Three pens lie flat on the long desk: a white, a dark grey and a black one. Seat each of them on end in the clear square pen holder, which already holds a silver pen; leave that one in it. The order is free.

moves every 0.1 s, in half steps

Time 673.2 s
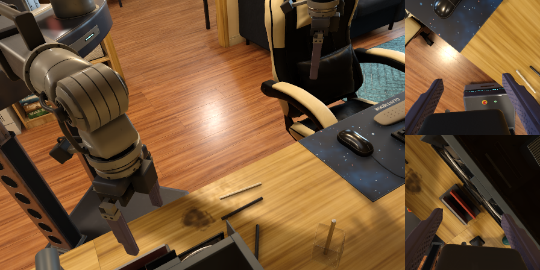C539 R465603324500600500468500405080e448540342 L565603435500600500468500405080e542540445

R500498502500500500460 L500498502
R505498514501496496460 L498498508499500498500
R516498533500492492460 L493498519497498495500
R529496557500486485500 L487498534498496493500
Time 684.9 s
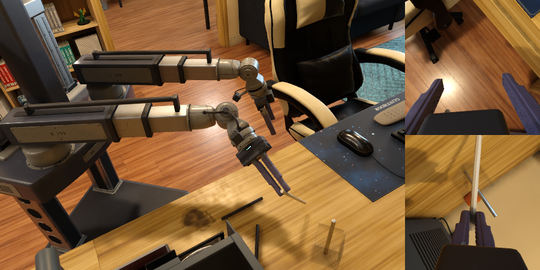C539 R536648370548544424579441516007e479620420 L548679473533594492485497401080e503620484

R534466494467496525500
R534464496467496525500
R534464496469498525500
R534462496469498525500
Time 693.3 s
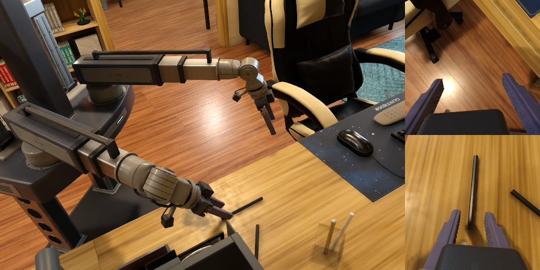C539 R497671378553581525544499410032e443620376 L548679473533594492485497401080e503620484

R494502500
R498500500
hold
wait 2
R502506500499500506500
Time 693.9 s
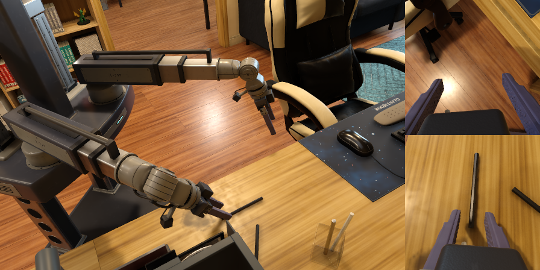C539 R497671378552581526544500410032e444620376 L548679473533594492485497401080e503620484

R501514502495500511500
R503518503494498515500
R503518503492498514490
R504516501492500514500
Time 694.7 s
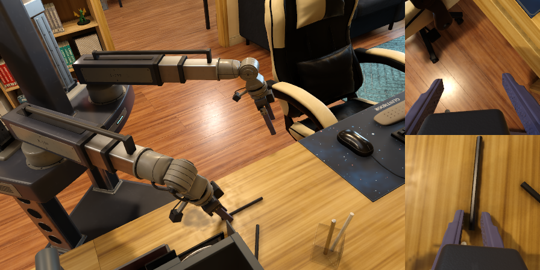C539 R498677378537591519545500411022e453620379 L548679473533594492485497401080e503620484

hold
hold
R500498500500500500478
hold
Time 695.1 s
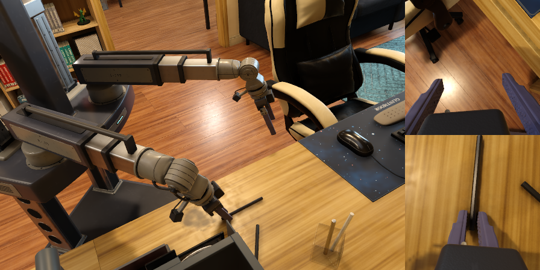C539 R498677378536591518545500411009e454620379 L548679473533594492485497401080e503620484

hold
hold
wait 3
R498492501504500493500
R498482500508500484500
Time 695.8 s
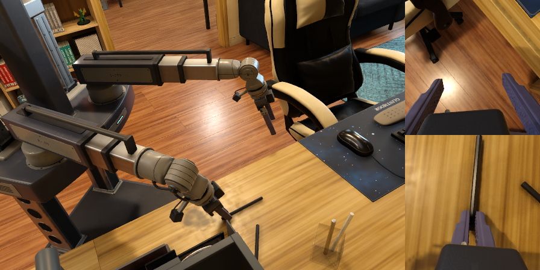C539 R498677378536591518545500411007e453620379 L548679473533594492485497401080e503620484

R494470499511500474500
R495464495510502470500
R499470487497502472500
R506484475478502480500
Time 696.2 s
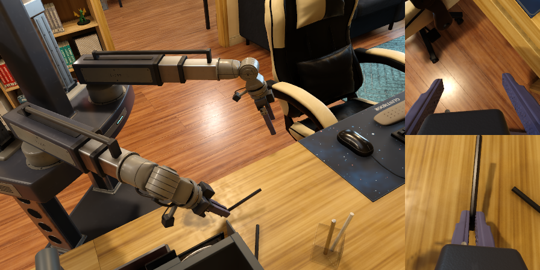C539 R497671377553582523544497410007e444620377 L548679473533594492485497401080e503620484

R514496471464504489500
R516502469458504495500
R516500471457504499500
R515498473456502501500
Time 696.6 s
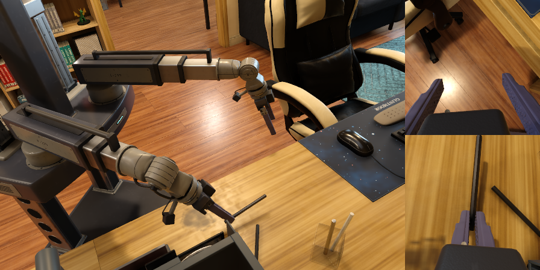C539 R500671371557582500541471414007e443620384 L548679473533594492485497401080e503620484

R517494475456502501500
R519490476456502503500
R521486474457502506500
R521482476457502507500
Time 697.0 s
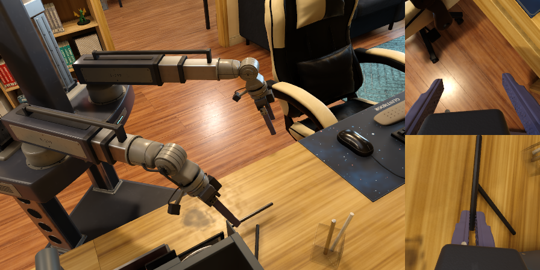C539 R504670366555580476542448425007e447620392 L548679473533594492485497401080e503620483

R522478477459502508500
R521474476458502510500
R521472476460502512500
R522470479459502514500
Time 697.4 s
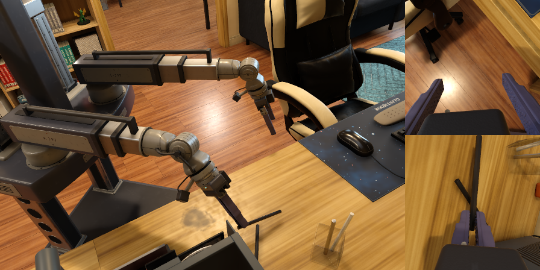C539 R509666362550573453545432442007e454620399 L548679473533594492485497401080e503620483

R521468481461502517500
R521466483460504519500
R520466487464504520500
R521466489465504524500
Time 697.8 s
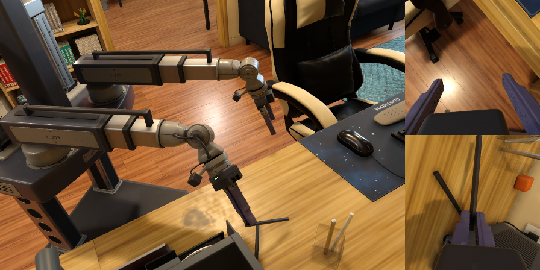C539 R513660358541563434553425460007e463620406 L548679473533594492485497401080e503620484

R521466491466504526500
R520466495468506529500
R519464499470508529500
R518464501472508530500
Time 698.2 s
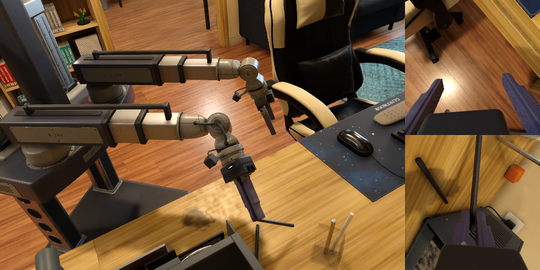C539 R517654357529554421564428473007e475620412 L548679473533594492485497401080e503620484

R520462503471508532500
R522460504473508532500
R525458506473510532500
R527456509475510533500
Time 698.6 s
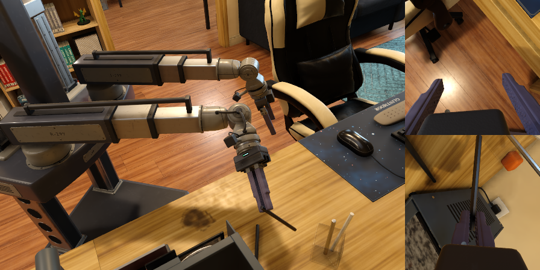C539 R522646358512541410579441483007e489620417 L548679473533594492485497401080e503620484

R530452510475510533500
R532450510477510533500
R541448510477510533500
R547446510477510533500
